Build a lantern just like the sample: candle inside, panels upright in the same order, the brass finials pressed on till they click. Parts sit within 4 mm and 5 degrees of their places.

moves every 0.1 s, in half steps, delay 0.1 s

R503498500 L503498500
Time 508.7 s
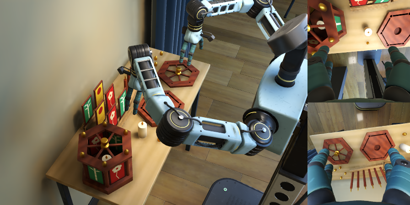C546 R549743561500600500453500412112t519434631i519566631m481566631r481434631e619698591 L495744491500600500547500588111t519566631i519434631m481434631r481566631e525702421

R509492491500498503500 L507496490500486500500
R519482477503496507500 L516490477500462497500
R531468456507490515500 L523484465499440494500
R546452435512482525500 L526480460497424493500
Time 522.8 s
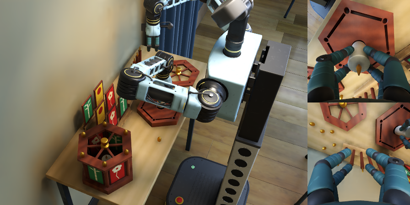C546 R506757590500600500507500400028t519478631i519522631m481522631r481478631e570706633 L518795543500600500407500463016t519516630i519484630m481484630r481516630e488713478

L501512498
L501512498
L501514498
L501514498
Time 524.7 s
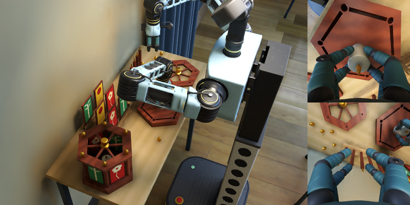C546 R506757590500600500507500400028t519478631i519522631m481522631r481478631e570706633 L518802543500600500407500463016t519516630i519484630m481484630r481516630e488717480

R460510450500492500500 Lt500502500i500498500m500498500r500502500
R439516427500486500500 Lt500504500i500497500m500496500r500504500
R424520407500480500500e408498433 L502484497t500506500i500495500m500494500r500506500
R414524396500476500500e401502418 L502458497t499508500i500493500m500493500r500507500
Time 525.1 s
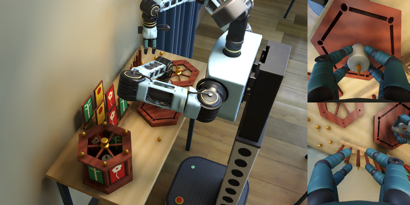C546 R501758585500600500510500400028t519478631i519522631m481522631r481478631e564705629 L518802544500600500407500463022t519519630i519481631m481481630r481519631e488717480

R411524391499472502500e400504405 L499428492t499506500
R409524389499472502500 L490402483t499503501i500497501
R411524391499472502500 L475390463t500498501i500504500m500504500r500496500
R411524393499474502500 L455392439t500491498i500515496m500515496r500485496
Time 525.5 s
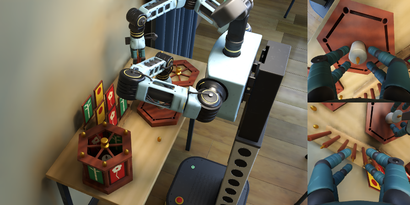C546 R488762570501600500523500403028t519478631i519522631m481522631r481478631e548706616 L518793543500600500407500463035t518526630i519474631m481475630r481525631e488712477

R421522403500478503500 L438404415t500498500i500504499m500503500r500497500
R434516420499484504500 L426416397t500490497i500514495m500513496r500486496
R455512442499490504500 L420428388t500502501i500495502m500495502r500505502
L418438384t500502501
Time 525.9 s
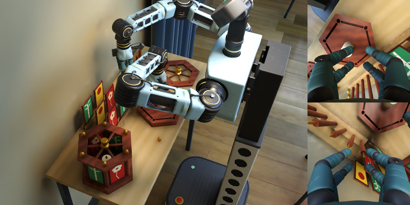C546 R475765555501600500535500406028t519478631i519522631m481522631r481478631e537709599 L510778532500600501407500463021t518520630i519483629m481483629r481517629e488705461

L416444382e539498361
L414448383e546506369
L413450380e552510380
L412450379
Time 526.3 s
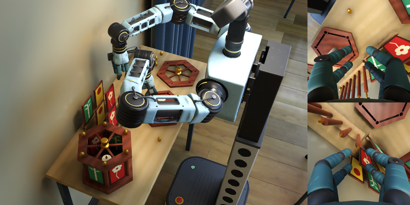C546 R471766551500600500537500407028t519478631i519522631m481522631r481478631e535710594 L496769515500600501407501463027t518522631i519479631m481479631r481521631e493705439

L413452380
L415452381
L424458393
L436464411
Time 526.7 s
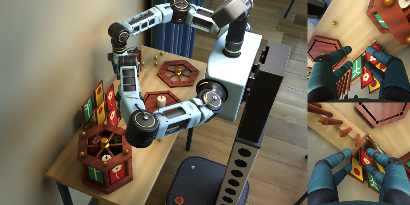C546 R471766551500600500537500407028t519478631i519522631m481522631r481478631e535710594 L483762497500600501407501463027t518522631i519478631m481478631r481522631e501708422

L454474436
hold
hold
hold
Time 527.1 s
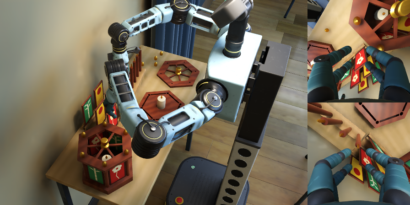C546 R471766551500600500537500407028t519478631i519522631m481522631r481478631e535710594 L474757485500600501407501463027t518522631i519478631m481478631r481522631e506710416

L501498498
hold
hold
R503518500
R503536500
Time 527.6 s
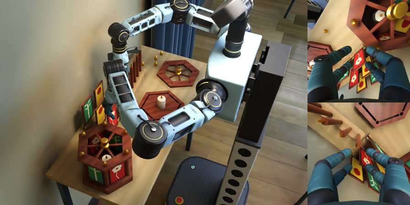C546 R471766551500600500537500407028t519478631i519522631m481522631r481478631e535710594 L473757485500600500407500463027t518522631i519478631m481478631r481522631e506710416

R503558500
R502568501
R502568501
R502560501t500506500i500494500m500494500r500506500
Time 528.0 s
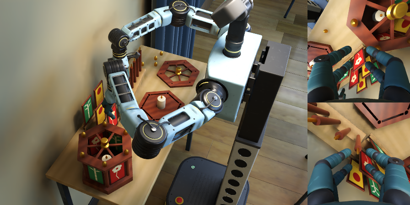C546 R471775551500600500537500407028t519478631i519522631m481522631r481478631e535713594 L473757485500600500407500463027t518522631i519478631m481478631r481522631e506710416

R504542501500500500500t500503500i500498500m500498500r500502500
R504524501t500505499i500493498m500493498r500508498
R503512502t500505500i500495500m500495500r500505500
hold
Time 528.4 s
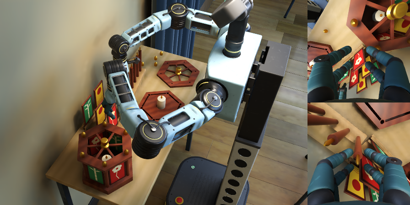C546 R471781551500600500537500407019t519482631i519517630m481517630r481483630e534717594 L473757485500600500407500463027t518522631i519478631m481478631r481522631e506710416

Rt500504500i500497501m500497501r500503501
Rt500499500i500501500m500496500r500504500
Rt500503499i500495499m500496499r500504499
Rt500506498i500491496m500493497r500507497
R503494500t500505499i500493498m500496498r500504498
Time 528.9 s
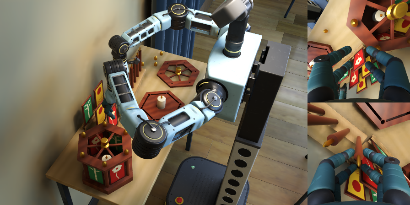C546 R471782551500600500537500407013t519486631i519515631m481512630r481488630e534717594 L473757485500600500407500463027t518522631i519478631m481478631r481522631e506710416

R503474500t500505498i500493497m500496498r500504498
R504450498t500505498
R510428492i500492497
R522418483t500505498
